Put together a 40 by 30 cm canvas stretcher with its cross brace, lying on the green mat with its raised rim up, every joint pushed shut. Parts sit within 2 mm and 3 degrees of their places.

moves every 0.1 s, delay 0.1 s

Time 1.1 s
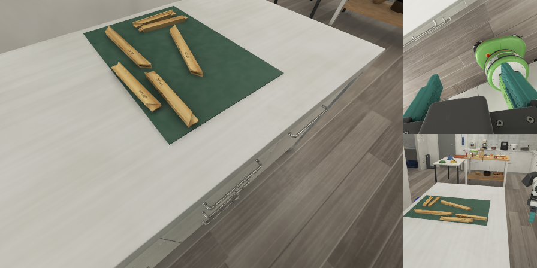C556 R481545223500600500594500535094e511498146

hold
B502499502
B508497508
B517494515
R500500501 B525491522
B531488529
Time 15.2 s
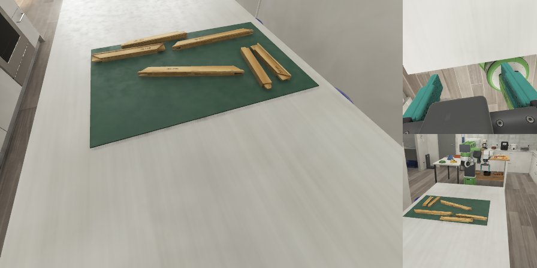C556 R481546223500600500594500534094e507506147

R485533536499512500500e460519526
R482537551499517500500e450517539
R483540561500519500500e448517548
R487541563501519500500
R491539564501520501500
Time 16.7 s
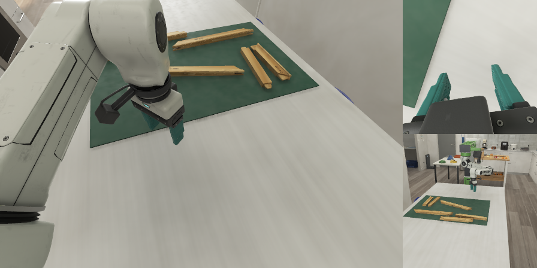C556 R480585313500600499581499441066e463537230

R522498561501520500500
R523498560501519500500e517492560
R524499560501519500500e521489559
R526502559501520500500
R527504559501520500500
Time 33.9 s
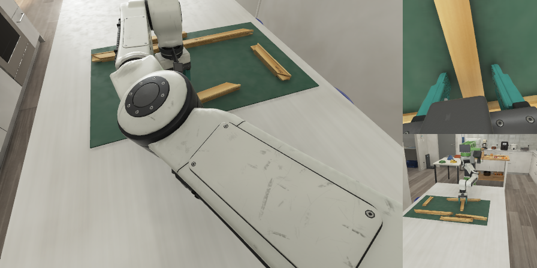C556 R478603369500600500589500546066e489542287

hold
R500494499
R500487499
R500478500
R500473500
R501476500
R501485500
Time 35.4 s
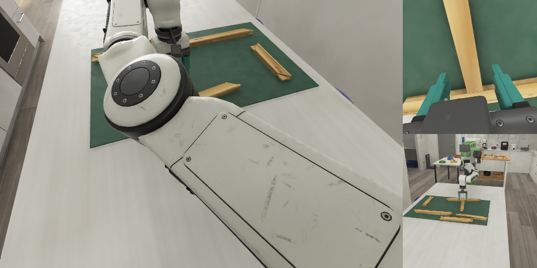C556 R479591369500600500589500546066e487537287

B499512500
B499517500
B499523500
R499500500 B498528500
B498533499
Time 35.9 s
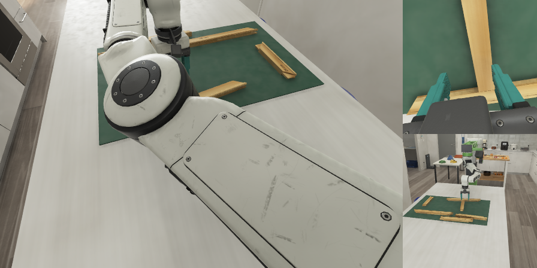C556 R479591369500600500589500546066e487537287

B498537499
B497542500
B497546500
B497550500
B497553500
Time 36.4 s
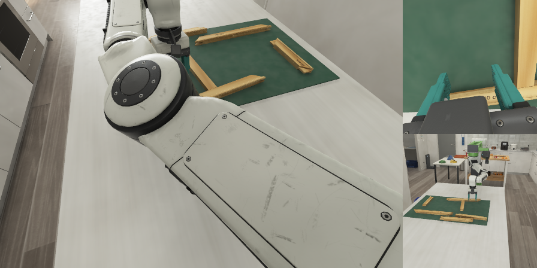C556 R478591369500600500589500546066e487537287

B497555499
B496557500
B496559500
B497561500
B497562499
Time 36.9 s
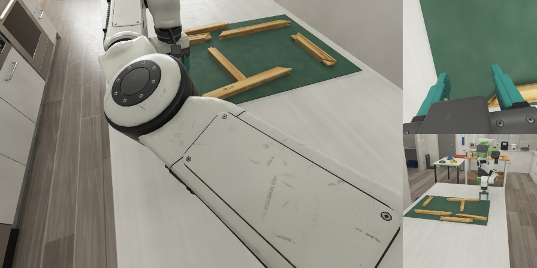C556 R478591369500600500589500546066e487537287

B496561499
B496561500
B496560500
B497559500
B497557500
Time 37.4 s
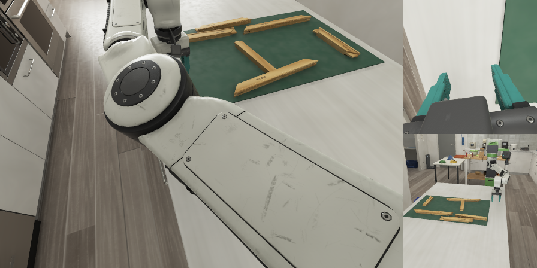C556 R479591369500600500589500546066e488536287

B497555499
B497552500
B497549500
B497545500
B497541500
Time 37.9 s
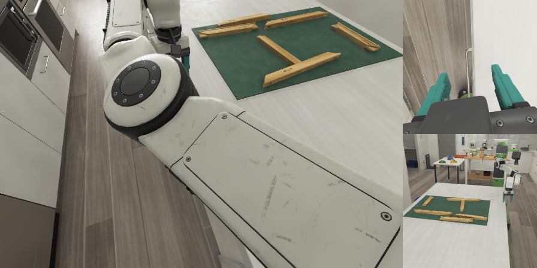C556 R479591369500600500589500546066e485537286

B498537500
B498532499
B498527500
B499522500
B499516500
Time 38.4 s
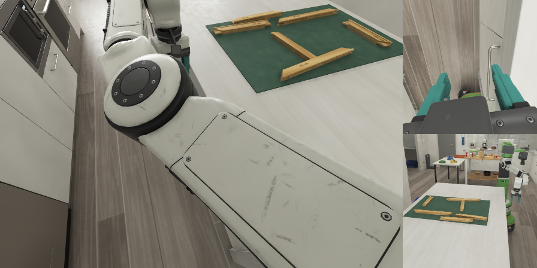C556 R479591369500600500589500546066e487537287

B499511500
hold
B500503498
B500505493
B500508486
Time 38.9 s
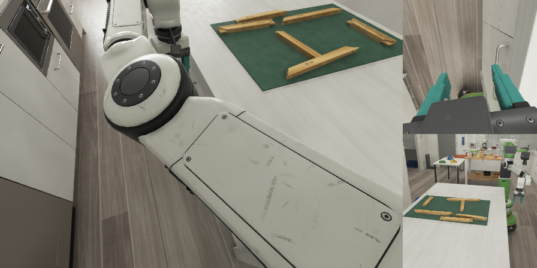C556 R478591369500600500589500546066e487537287

B501512479
B501517473
B500521467
B501525460
B501529454
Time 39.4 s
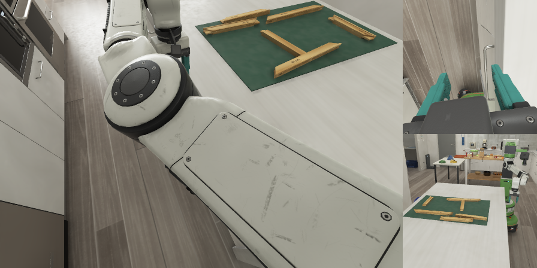C556 R478591369500600500589500546066e487537287

B502533448
B502536443
B502539438
B502542434
B503545430
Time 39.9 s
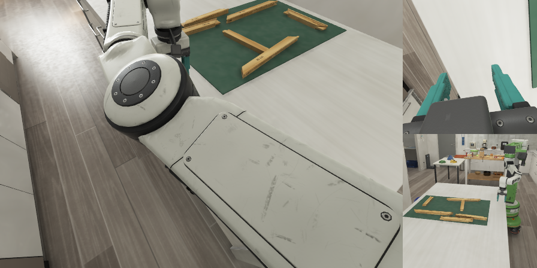C556 R478591369500600500589500546066e487537287

B503547426
B503549423
B504550421
B504551418
B504553417
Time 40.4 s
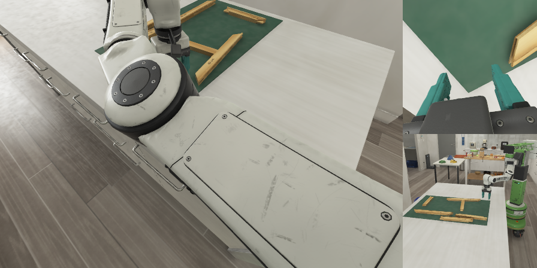C556 R478591369500600500589500546066e487537287

B504554416
B504553416
B504553416
B504553416
B504552418
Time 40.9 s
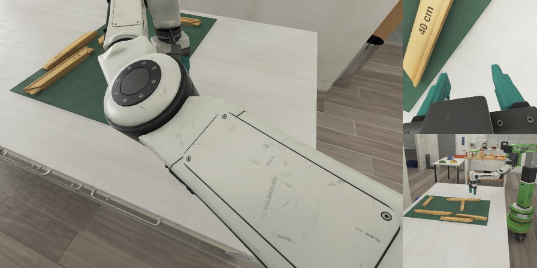C556 R479591369500600500589500546066e489537289

B503551420
B503549422
B503548425
B503546429
B503543432
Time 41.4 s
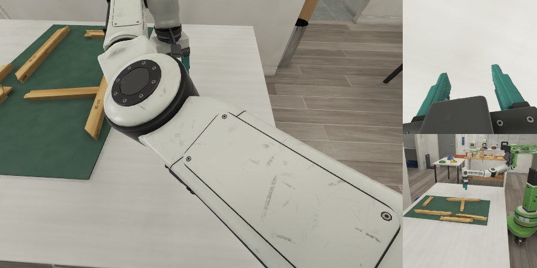C556 R478591369500600500589500546066e487536287

B503540436
B502537441
B501534447
B501530452
B501527458
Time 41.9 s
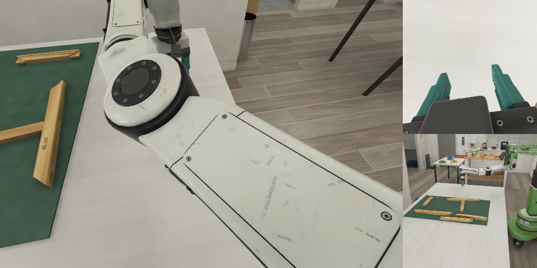C556 R478591369500600500589500546066e487537287

B501523464
B501519470
B501515477
B500511484
B500506490
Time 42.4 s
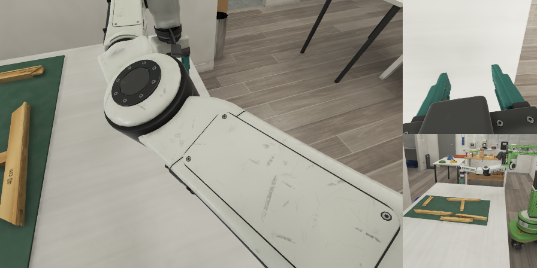C556 R479591369500600500589500546066e487536287

hold
B500503500
B500507501
B500511500
B501515500
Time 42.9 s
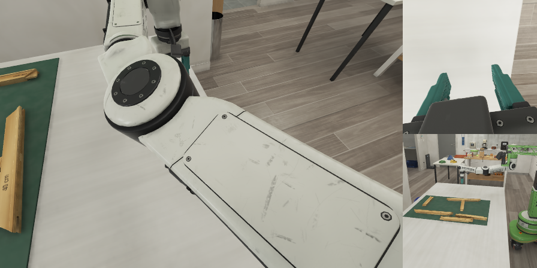C556 R478591369500600500589500546066e487537287

B501519500
B501523500
B501527500
B501532500
B501536500
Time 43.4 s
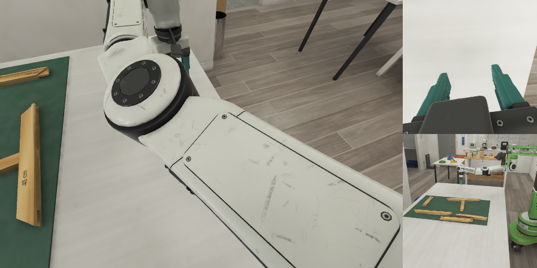C556 R478591369500600500589500546066e487537287

B502539500
B502542500
B502546500
B502549500
B502552500
